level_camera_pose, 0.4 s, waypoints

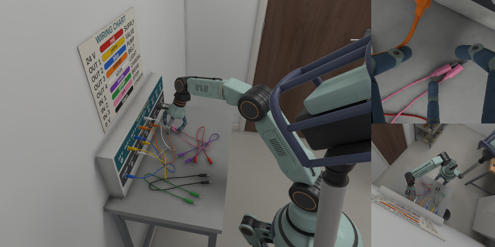R -88 791 911, -31 95 -5, 30 15 94, 67, tips 0 -41 144, 37 21 144, -36 21 144. Base. Camera 829, -1 64 77, 100 2 0
R478698478469595495530515594067t500500500i500500500m500500500 B500500500

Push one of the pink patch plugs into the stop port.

R478701478469595495530515594067t500499501i500501500m500500499
